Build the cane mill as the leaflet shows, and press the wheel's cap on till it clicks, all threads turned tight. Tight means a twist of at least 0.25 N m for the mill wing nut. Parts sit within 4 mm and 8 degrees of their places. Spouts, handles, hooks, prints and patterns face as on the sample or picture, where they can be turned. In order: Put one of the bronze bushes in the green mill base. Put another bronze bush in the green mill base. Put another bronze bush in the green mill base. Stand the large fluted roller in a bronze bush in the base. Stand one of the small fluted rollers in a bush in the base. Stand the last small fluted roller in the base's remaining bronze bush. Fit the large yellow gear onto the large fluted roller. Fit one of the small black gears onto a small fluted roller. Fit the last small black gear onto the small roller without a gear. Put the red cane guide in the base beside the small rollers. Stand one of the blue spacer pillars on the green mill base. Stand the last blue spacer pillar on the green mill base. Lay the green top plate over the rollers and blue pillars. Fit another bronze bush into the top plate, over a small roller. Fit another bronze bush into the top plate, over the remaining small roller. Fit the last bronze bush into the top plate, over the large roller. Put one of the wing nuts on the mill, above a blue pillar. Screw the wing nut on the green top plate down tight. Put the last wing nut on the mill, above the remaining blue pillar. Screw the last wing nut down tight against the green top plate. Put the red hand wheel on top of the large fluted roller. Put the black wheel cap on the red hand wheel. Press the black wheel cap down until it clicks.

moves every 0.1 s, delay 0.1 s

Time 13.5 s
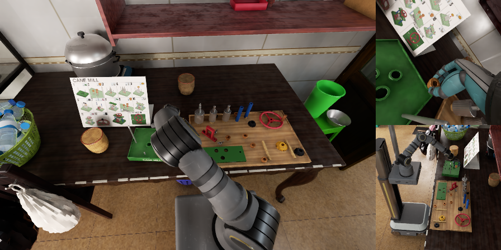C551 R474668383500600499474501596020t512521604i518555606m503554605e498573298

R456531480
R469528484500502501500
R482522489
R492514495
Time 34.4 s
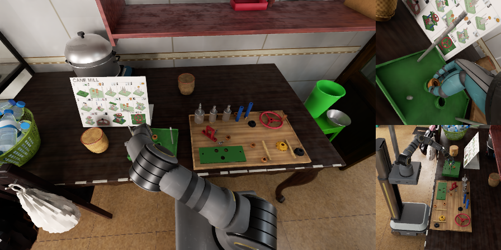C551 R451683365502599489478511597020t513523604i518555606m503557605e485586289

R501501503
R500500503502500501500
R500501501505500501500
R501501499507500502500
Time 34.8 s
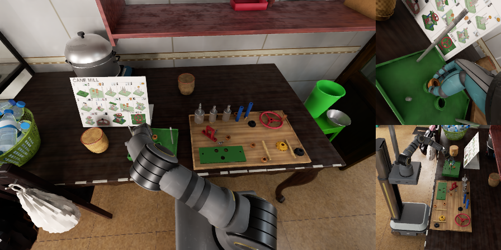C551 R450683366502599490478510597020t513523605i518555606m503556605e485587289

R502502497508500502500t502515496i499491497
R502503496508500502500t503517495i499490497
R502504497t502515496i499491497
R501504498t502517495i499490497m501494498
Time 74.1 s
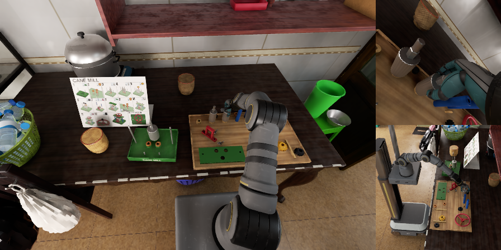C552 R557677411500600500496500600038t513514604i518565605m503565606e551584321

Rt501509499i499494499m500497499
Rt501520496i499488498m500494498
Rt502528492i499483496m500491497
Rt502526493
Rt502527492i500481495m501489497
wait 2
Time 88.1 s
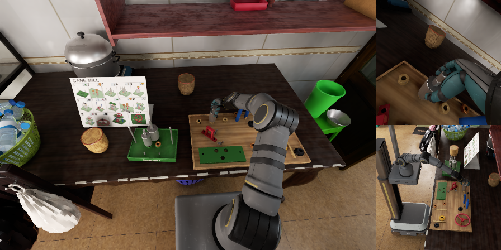C552 R536674409474597498492500600051t513507605i518571606m503571606e558586320

hold
hold
hold
hold
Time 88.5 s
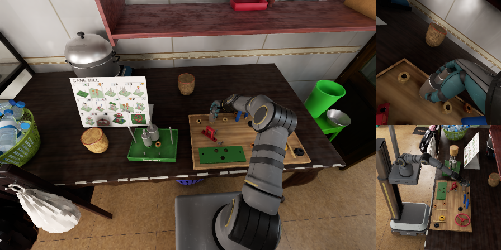C552 R536677410474597498492500600051t513507605i518571606m503571606e558587321

Rt500504500i500496500m500494500
hold
Rt500504500
Rt500504500i500495500m500494500
Rt500504500i500495500m500494500
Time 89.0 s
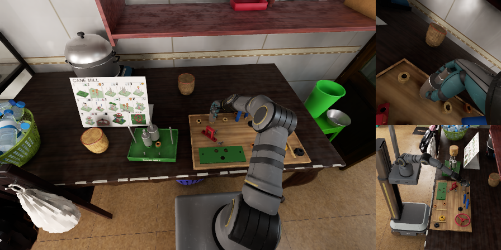C552 R536677410474597498492500600043t513511605i518568606m503566606e558587321

Rt500504500i500495500m500499500
Rt500501500i500494500m500500499
Rt500505499i499496499m500496498
Rt501515497i499489497m500491497
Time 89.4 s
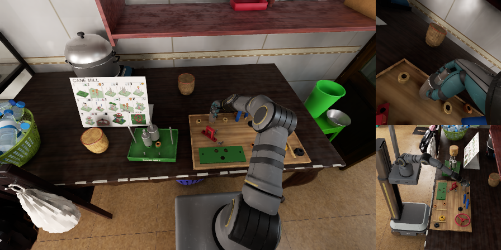C552 R536677410474597498492500600038t513513605i518563606m503564605e558587321

Rt501520496i499487497m500490498
Rm501492498
hold
Rt501519496m501492498
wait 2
R501497499
R501493499
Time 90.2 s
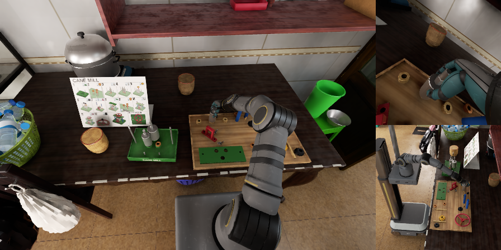C552 R536677410474597498492500600036t513514604i518562605m503562605e558587321

R501486500
R499479500t502522495i499487497m500491498
R492475501500502500500t503525493i499485496m500490497
R481475501500504500500t503527492i499483495m500489497
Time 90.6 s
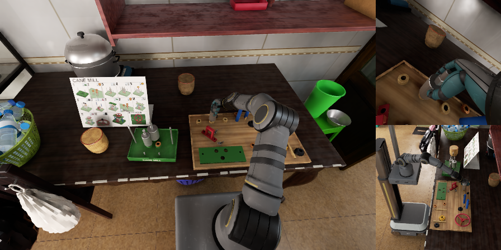C552 R536673409474597498492500600035t512514604i518562605m503562605e558585320

R465477501500507500500m501489497
R451479499500509500500
R440482493500512500500
R435483487500513500500
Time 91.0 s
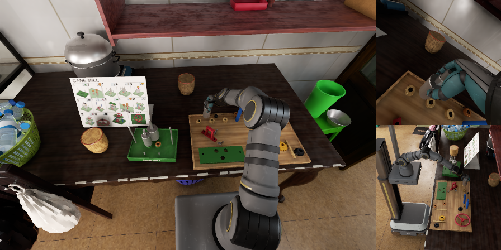C552 R524666410474597500500500600035t513515604i517562605m503562606e548579319

R433484481500513500500
R434484477500513500500
R436485472500514500500
R438487467500515500500
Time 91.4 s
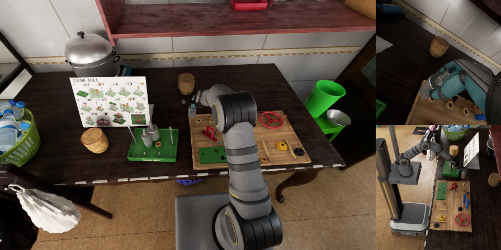C552 R500662403474597504517501599035t513515604i517562605m503562606e519570312

R441489462500516500500
R444492457500517500500
R449496451500518500500
R454499446500519499500e434525429
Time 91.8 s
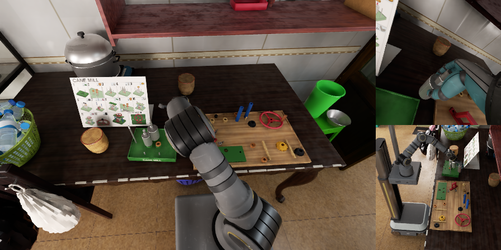C551 R488658392475596507532501595035t513515604i517562605m503562606e505569301

R459503442500520499500e443532426
R463505441501521499500e455535427
R468507446501519500500e468535437
R473509454501517499500e479532450
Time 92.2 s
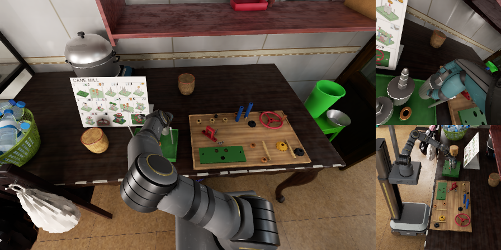C551 R474659373477596513553501585035t513515604i517562605m503562606e486577277

R482510469500511499500e487525468
R489509482499507499500
R496506493
hold
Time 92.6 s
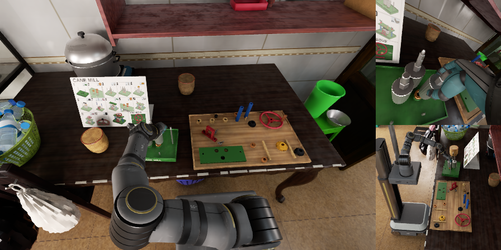C551 R467662364480596517564500577035t513515604i517562605m503562606e481586264

R501500499500500500500
hold
hold
hold
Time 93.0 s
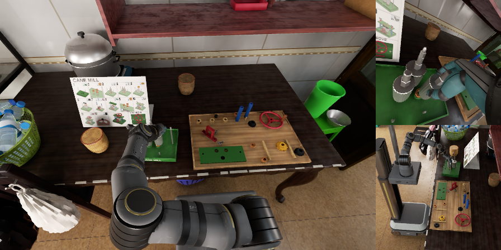C551 R467663363480597517564500577035t513515604i517562605m503562606e480587264

hold
hold
R502498501
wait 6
R499498501
R498499503499500499500
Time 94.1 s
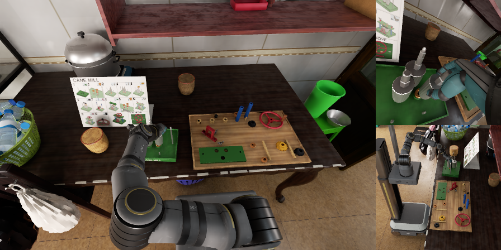C551 R467663363480597517564500577035t513515604i517562605m503562606e480587264

R495499505498500498500
R494500506498500497500
R493499506498500497500t501527493i500483496
R495499505
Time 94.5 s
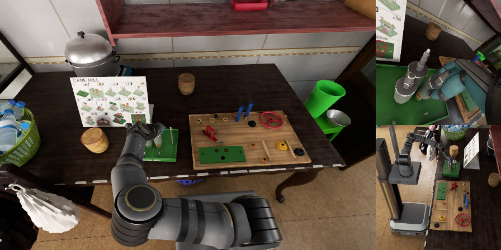C551 R465663365482597515564500577035t513515604i517562605m503562606e480588266

R497498503
hold
hold
hold
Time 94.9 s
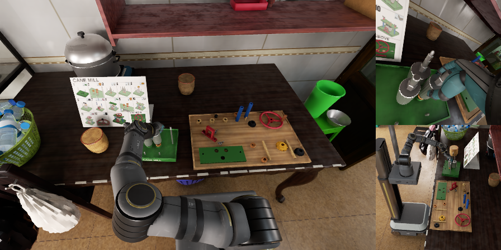C551 R464664365484598514564500577035t511514604i519561605m503562606e479590267

hold
R501499500499500500500t504527493i499484496
R501500500499501499500
R501502501498502499500
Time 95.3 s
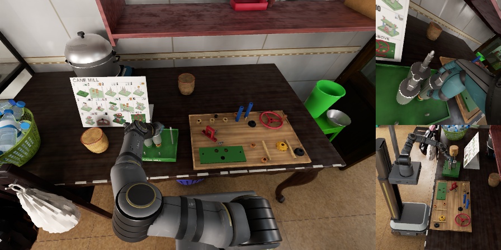C551 R464664365484598513564500577035t512514604i519561605m503562606e479590267

R501503501
R501504500
R501504500
R501504500
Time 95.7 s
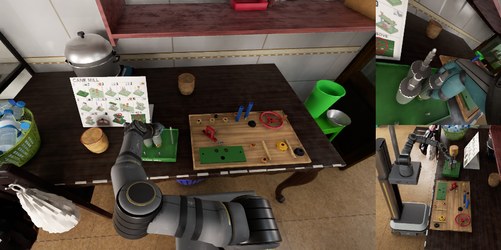C551 R464665365485598512565500576035t512514605i519561605m503562606e479591268

R501504500
R501505500
R501505500
R501505500
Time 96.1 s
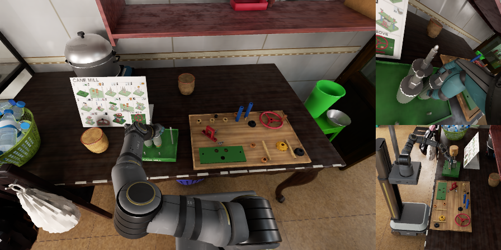C551 R464668366485598512565500576035t512514605i519561605m503562606e479592269

R501504500
R501503500
R501502500t504527492m500489497
hold
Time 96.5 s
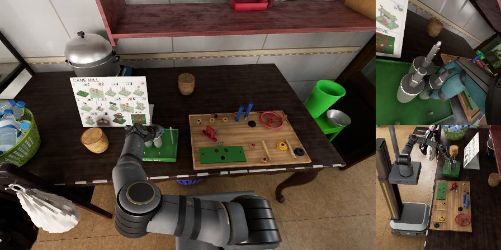C551 R464670366485598512565501576035t512514605i519561605m503562606e478593269

hold
R501500500t502521495i499488497m500492498
Rt500507499i500496499m500497499
R501499500t500499500i500501500m500501500
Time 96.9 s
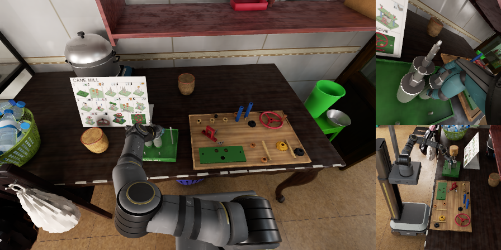C551 R464670366485598513565500576035t513514604i519562605m503563606e478594269

Rt500499500i500501500
R501498501t500498500i500502500m500502500
R501497501t500498500i500502500m500502500
R501493501t500496500i500504500m501505500
R501487500t500498500i499503500m501503500
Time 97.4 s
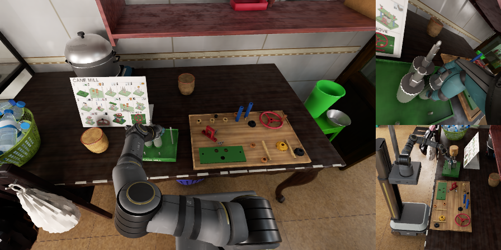C551 R464669366485598513565500576041t513511605i519565606m503565606e478593269

R501477500t500499500m501502499
R501467500t500501500m500500499
R503460500
R507456502
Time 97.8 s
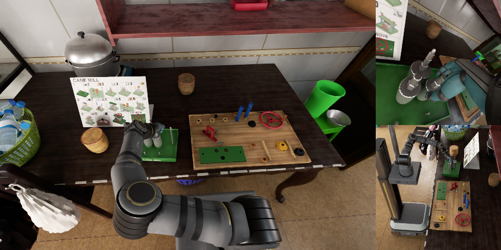C551 R464662366485598513565500576045t513510605i518567606m504568605e480588268

R519459504499499499500t500501500
R532465508499498499500
R547476513499497499500
R558485516499496499500
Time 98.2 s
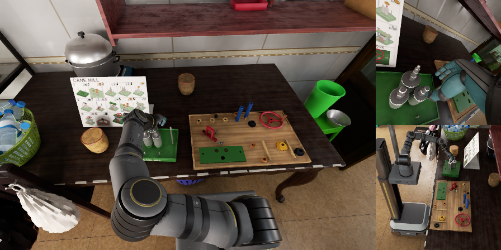C551 R469650367485598512565501576044t513511605i518567606m503568605e483581267

R565493519499496498500
R568498521499496498500
R568501522499496498500
R568503522499496498500
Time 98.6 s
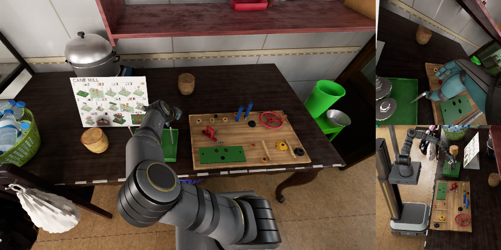C551 R489646372486599510561500579044t513511605i518567606m503568605e488572272

R568504521499496498500
R568504521499496498500
R568504521498496498500
R568505521499496498500
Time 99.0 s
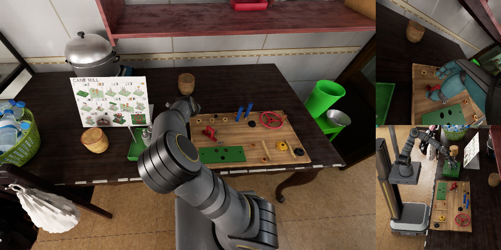C551 R511647379488599508557500582044t513511605i518567606m503568605e498564284

R567506518499496498500
R568508514499496498500
R569510510499496498500
R570513507499496498500
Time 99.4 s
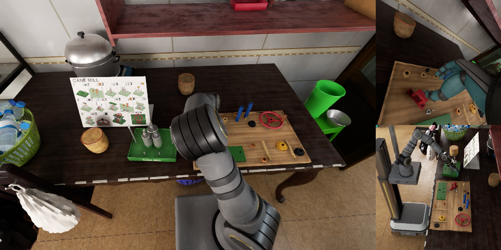C552 R529651385490599506554501584044t513511605i518567606m503568605e507562295

R570514505499496498500
R569515502499496498500
R569517499499496498500
R568519495500496498500
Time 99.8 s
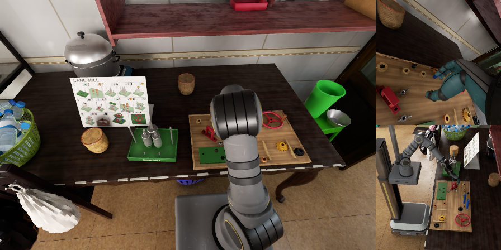C552 R554657386492600503549501587044t513511605i518567606m503568605e530560304

R567521491500496498500
R567522487500496498500
R566523485499497498500
R566523484499497499500
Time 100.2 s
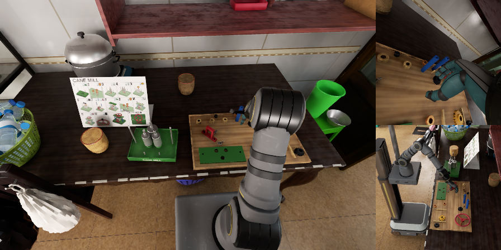C552 R576664384495600503544500590044t513511605i518567606m503568605e551563306

R565524482499497499500
R564523481500497499500
R564523479500496498500
R563523477500496498500
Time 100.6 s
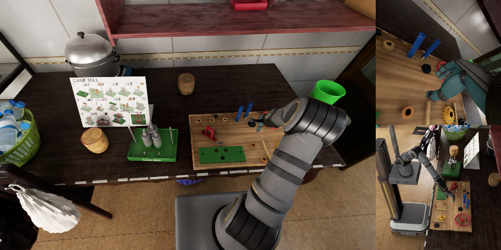C552 R595671378496600501541501591044t513511605i518567606m503568605e566568303

R562523474500496498500
R559522472500497498500
R553522473500497498500
R543522476
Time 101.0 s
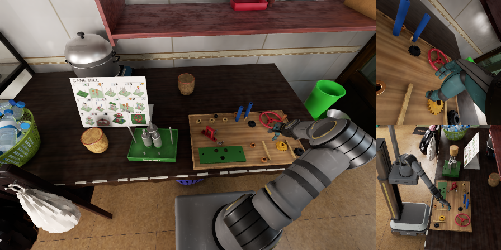C552 R615679370498600501537500593044t513511605i518567606m503568605e583577295

R529519483499498499500
R516515490
hold
R502504499
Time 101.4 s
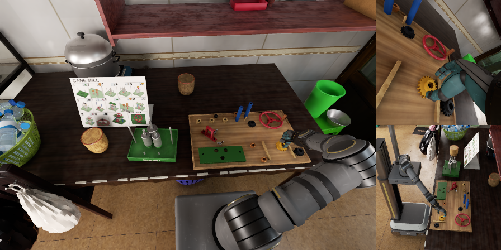C552 R627686364500600500534500594044t513511605i518567606m503568605e591586289

hold
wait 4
R499500501
R498500501
hold
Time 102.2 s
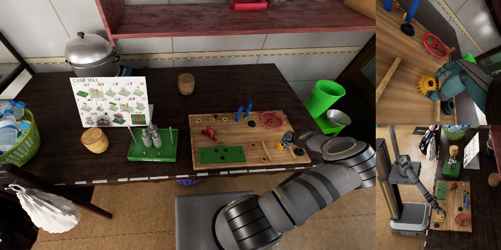C552 R627686364500600500534500594044t513511605i518567606m503568605e592586289

hold
hold
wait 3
R501502502t500501500i500499500
R502505504t500510499i500493499m500497500
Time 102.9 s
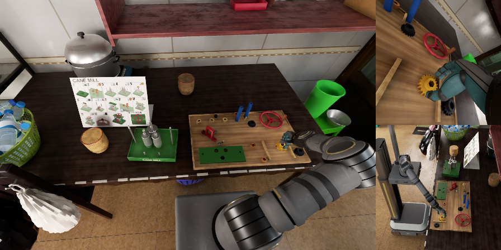C552 R627686364500600500534500594044t513511605i518567606m503568605e591586289

R503511504501501500500t500502500i500498500m500498500
R502515504t500509499i500494499m500497500
R502515503t500498500i500501500
R501512502500500499500i500501500
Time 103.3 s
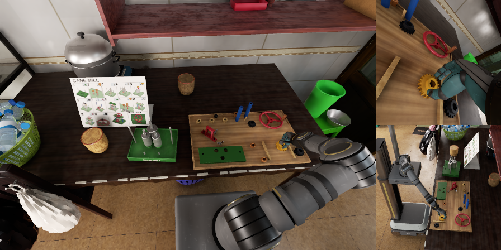C552 R628691365500600501535500594033t513518604i518562605m503565605e593590290

R500507501
hold
hold
hold
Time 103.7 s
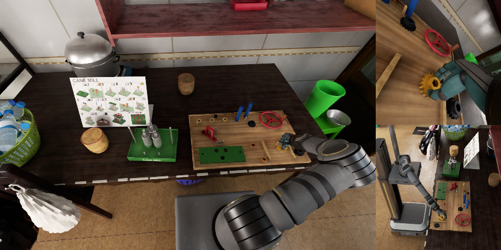C552 R628692365500600501535499594037t513514604i518564605m503564605e593592290

R500500500t500502500i500498500m500498500
Rt500505500i500495500m500495500
hold
Rt500504500i500495500m500495500
Rt500503500i500496500m500495500
Rt500503500i500495500m500495500
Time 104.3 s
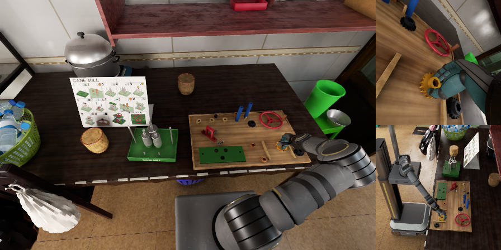C552 R628693365500600500535499594028t513518604i518559605m503560605e593592291

Rt500499500i500501500m500495500
Rt500503500i500498500m500499500
Rt501511498i499493498m500498499
Rt501519495i499488497m500496498
Rt501514496i499492497m500496498
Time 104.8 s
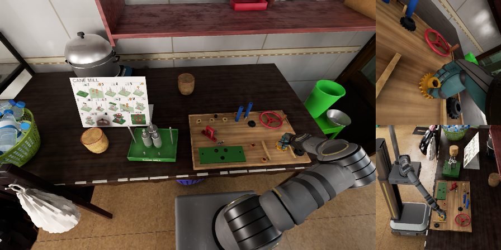C552 R628693365500600500535499594024t513520604i518557605m503557605e593592291

Rt500514496i500491497m500494498
Rt500513497i500491498
hold
hold
